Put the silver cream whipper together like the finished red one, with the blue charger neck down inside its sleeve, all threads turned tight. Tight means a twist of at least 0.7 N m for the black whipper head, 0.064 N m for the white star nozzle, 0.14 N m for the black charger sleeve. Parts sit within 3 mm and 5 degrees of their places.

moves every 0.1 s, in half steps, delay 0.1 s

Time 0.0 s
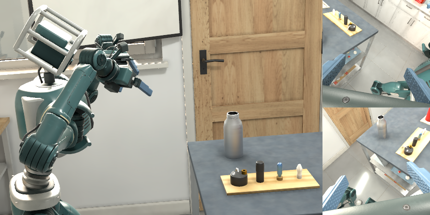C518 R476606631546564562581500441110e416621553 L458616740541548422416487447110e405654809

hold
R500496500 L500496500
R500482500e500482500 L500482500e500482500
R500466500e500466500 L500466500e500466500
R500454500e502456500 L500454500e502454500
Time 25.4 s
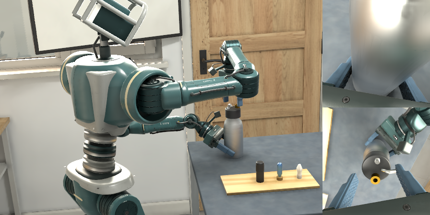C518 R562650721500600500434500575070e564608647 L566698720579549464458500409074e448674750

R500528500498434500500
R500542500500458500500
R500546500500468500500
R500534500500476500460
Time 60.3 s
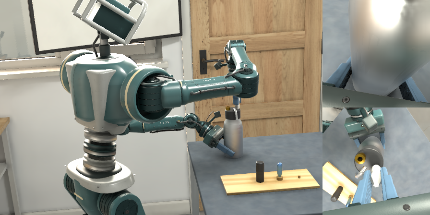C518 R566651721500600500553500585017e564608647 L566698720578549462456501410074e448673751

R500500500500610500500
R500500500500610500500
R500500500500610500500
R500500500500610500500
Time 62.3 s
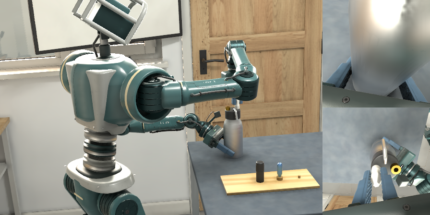C518 R566651721499600500405499468017e564611648 L566698720578549462456501410074e448673751

R500500500500500498510
hold
hold
hold
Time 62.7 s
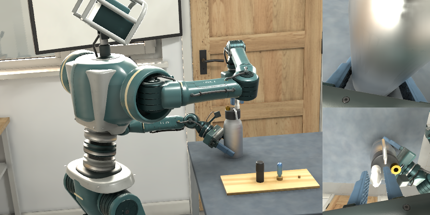C518 R566651721500600500405500468027e564611648 L566698720578549462456501410074e448673751

R500500500500492500500
R500500500500452500500
R500500500498408500500
R500500500498390500500
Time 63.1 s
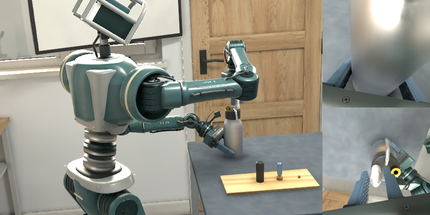C518 R566651722500600500411500454027e564611648 L566698720578549462456501410074e448673751

R500500500500386500500
R500500500500384500500
R500500500498384500500
R500500500498386500500
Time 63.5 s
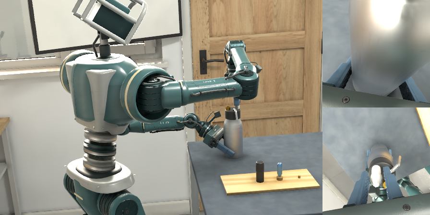C518 R566651721500600500486500401027e564610647 L566698720578549462456501410074e448673751

R500500500500386502500
R500500500500386502500
R500500500500386500500
R500500500500386500500
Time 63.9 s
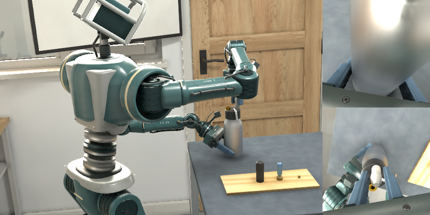C518 R566651722499600500566500425027e564609648 L566698720578549462456501410074e448673751

R500500500500384500500
R500500500500384500500
R500500500500386500500
R500500500500386500500
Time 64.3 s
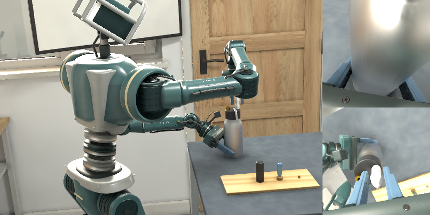C518 R566651721500600500600500502027e564609648 L566698720578549462456501410074e448673751

R500500500500386500500
R500500500500386500500
R500500500500386500500
R500500500500386500500
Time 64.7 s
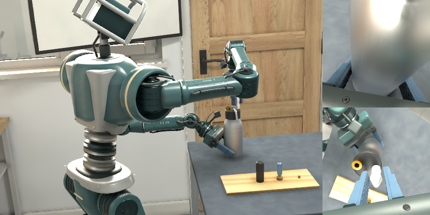C518 R566651722500600500564500577027e564608647 L566698720578549462456501410074e448673751

R500498500500386500500
R500498500498384500500
R500500500498392500485
R500502500500434500500
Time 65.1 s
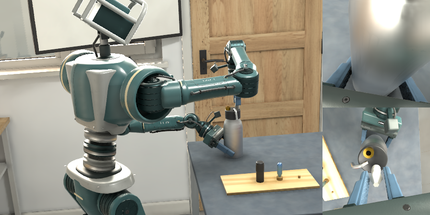C518 R566651722500600500484500599026e564608647 L566698720578549462456501410074e448673751

R500500500500476500500
hold
R500500500500508500500
R500500500500548500493
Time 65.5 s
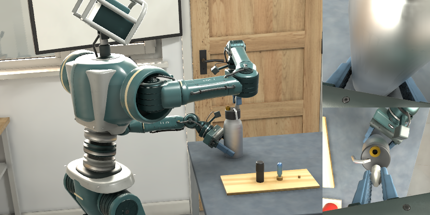C518 R566651722500600500464500593017e564608647 L566698720578549462456501410074e448673751

R500500500500588500504
R500500500500606500500
R500500500502610500500
R500500500502610500500
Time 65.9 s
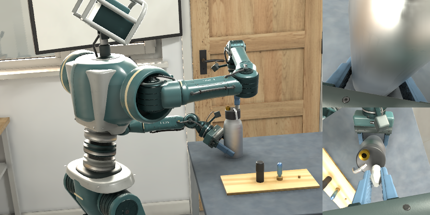C518 R566651721500600500528500596017e564608648 L566698720578549462456501410074e448673751

R500500500500610500500
R500500502500610500500
R500500500500612498500
R500500500502612499500
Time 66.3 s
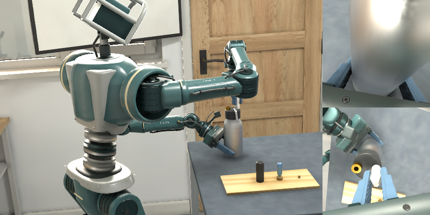C518 R566651722499600499590501544017e564609648 L566698720578549462456500410074e448673751

R500500500502610499500e503498497
R500500500500610500500
R500500500500610500500
R500500500500610498500
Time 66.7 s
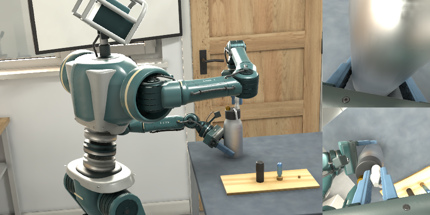C518 R566651721499600500593501463017e564609647 L566698720578549462456501410074e448673751

R500500500500610498500
R500500500500612500500
R500502500500612500500
R500502500500610500500
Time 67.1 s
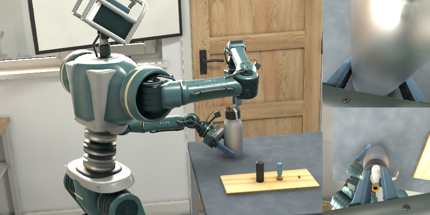C518 R566651721500600500535500406017e564609647 L566698720578549462456501410074e448673751

R500502500500610500500
R500502500500610500500
R500502500500610500500
R500502500500610500500
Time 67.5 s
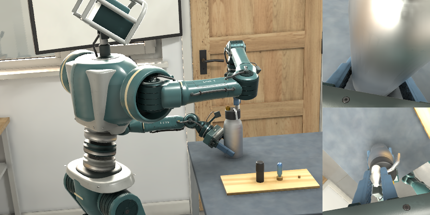C518 R566651721500600500455500411017e564610648 L566698720578549462456501410074e448673751

R500502500500604500500
R500500500500566500500
hold
hold
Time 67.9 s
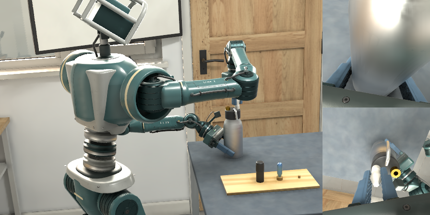C518 R566651721499600500413499452017e564611648 L566698720578549462456501410074e448673751

hold
R500500500500500498510
hold
hold
hold
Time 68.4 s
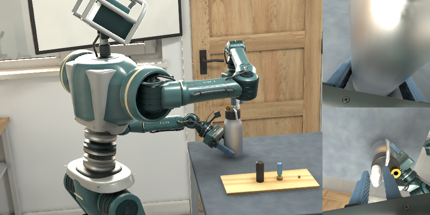C518 R566651721500600500412500452027e564611648 L566698720578549462456501410074e448673751

R500480500e502482500
R500446500e499450498
R505444479497486497500e501436488
R519478441487460493500e506456460
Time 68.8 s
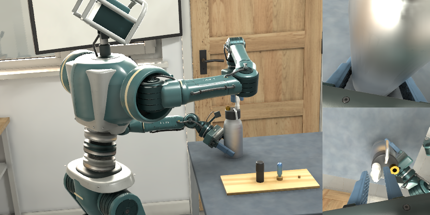C518 R566646722500600500413500452027e564606648 L566698720578549462456501410074e448673751

R529514414481436485503e510486441
R534538405479424478500e510502424
R535546406481422475500e508512416
R535548406484422473500e503518404
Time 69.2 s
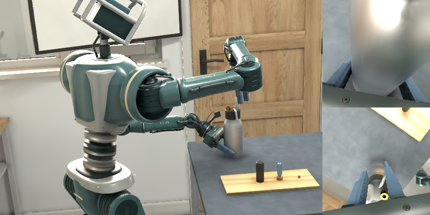C518 R572647706514599491440501420030e566600636 L566698720578549462456501410074e448673751

R535548408489420470500e494520389
R536548412493420469500e482520372
R535548416499420469503
R533548417503420470500
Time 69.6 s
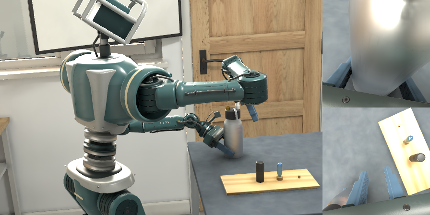C518 R580657686539592499496501400030e564605611 L566698720578549462456501410074e448673751

R530544419507420471500
R528546420511420472500
R522540429514430477503
R513528446514446483500
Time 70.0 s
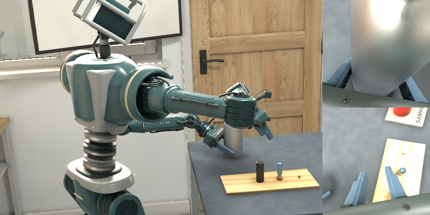C518 R586667668549581532554501416033e548610577 L566698720578549462456501410074e448673751

R510522459513458489500
R509522463511460490500
R509520465511464490500
R510514469510470492500
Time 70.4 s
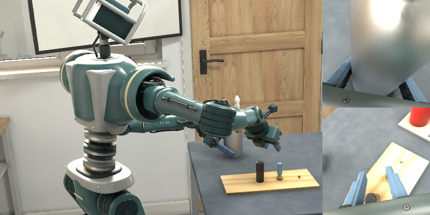C518 R588673658540572556581501441036e533609564 L566698720578549462456501410074e448673751

R506510475510474494500
R506510477507476496500
R504512476507476496500
R504514476509474496500
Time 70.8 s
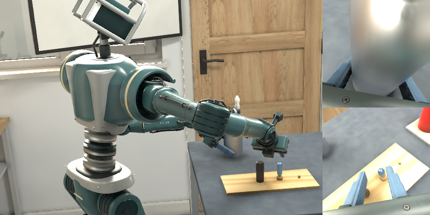C518 R590676652531566568591501458036e529608562 L566698720578549462456501410074e448673751

R502516474512470495500
R504510476512472495500
R503504488507484498500
hold
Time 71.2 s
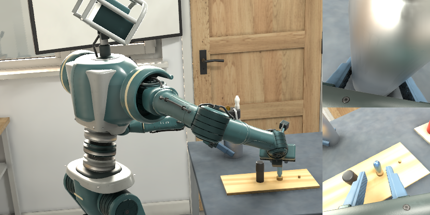C518 R591679646519560578597500476036e528611561 L566698720578549462456501410074e448673751

hold
hold
R503528519500500498500
R509554539
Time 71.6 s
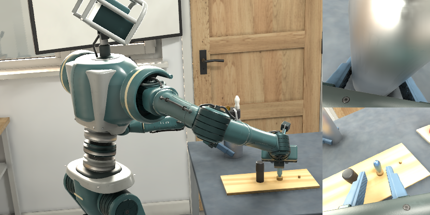C518 R591679646517559579598500478036e529611562 L566698720578549462456501410074e448673751

R513556548
R513544547
R509534539
R507526531
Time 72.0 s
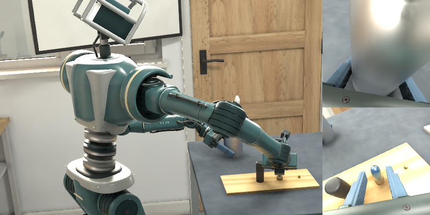C518 R594691656517559579598500478036e540612570 L566698720578549462456501410074e448673751

R504512516
R501502504
hold
R500500500500500500476
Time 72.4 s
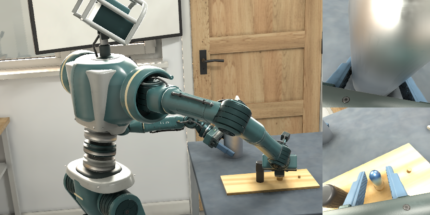C518 R594693659518559579598500478036e545612574 L566698720578549462456501410074e448673751

hold
hold
hold
hold
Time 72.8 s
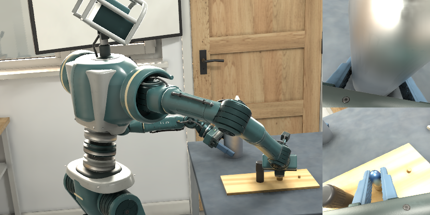C518 R594693659518559579598500478016e545612574 L566698720578549462456501410074e448673751

hold
R500500500500500500494
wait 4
R500466502500504500500
R497434503500506500500
R493432511500510500500
R487446519500514500500 L500500500
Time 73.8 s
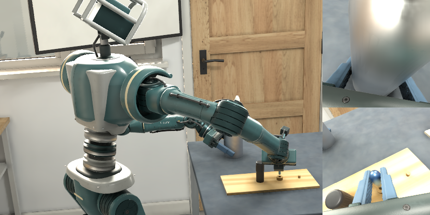C518 R594686660520559578597500476016e541611571 L566698720578549462456501410074e448673751

R486452525500516500500
R486456525500516500500
R485466527500514502500
R485474529500512502500
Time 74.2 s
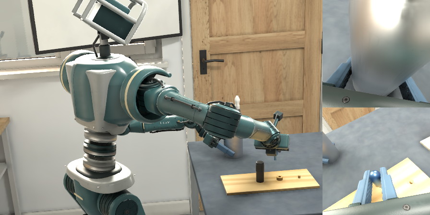C518 R591675665528559576594499466016e536611567 L566698720578549462456501410074e448673751

R484476531500512500500
R482476531500514500500
R478474538500516500500
R474472545500518500500
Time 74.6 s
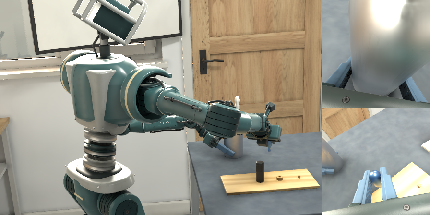C518 R587669671534560573590500457016e537611567 L566698720578549462456501410074e448673751

R471470551502520500500
R461464556502522500500e540502537 Le502500500
R451460564500526500500
R443458566500530500500
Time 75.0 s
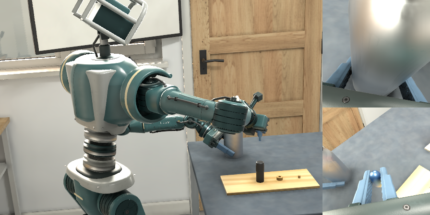C518 R581664680543559568585500447016e544610573 L566698720578549462456501410074e448673751

R441452566502530499500
R437454563502530499500
R434456560500530500500
R430458557500528500500e557478664
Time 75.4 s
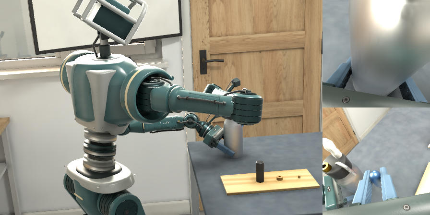C518 R567653696558558557570500428016e559611594 L566698720578549462456501410074e448673751

R431458555500528500500e536466674 Le500500500
R437460548498526500500e511460665
R444466542498524500500e497448639
R455472532500518500500e484440605
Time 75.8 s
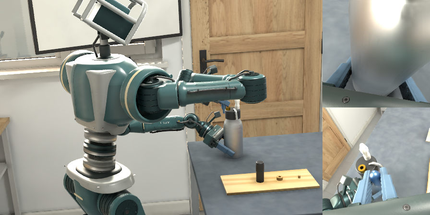C518 R552644708568559544554500416016e566605629 L566698720578549462456501410074e449673751

R463478524500514500500e481448578
R478486515500508500500e484470548
Re491486518
R500500500
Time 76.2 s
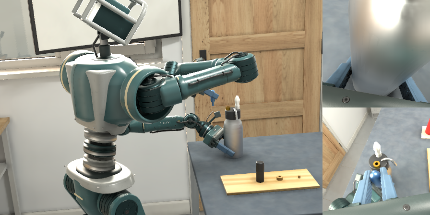C518 R544639713573559536544500410016e563595648 L566698720578549462456501410074e449673751

hold
hold
R518502509e500490490
R542504521e501480480
